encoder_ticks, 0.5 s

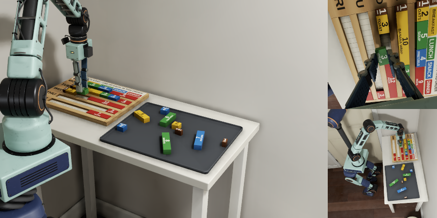R joints -42 36 -8 93 6 52 103, 458 313 76, -1 -1 -100, 95 32 -1, 25. Torso joints 303. Base. Camera -548 -1069 845, 65 60 -46, 69 -73 1
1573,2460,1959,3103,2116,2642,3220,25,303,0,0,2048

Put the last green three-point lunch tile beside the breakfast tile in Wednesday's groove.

1544,2497,1946,3047,2129,2657,3302,14,303,0,0,2048
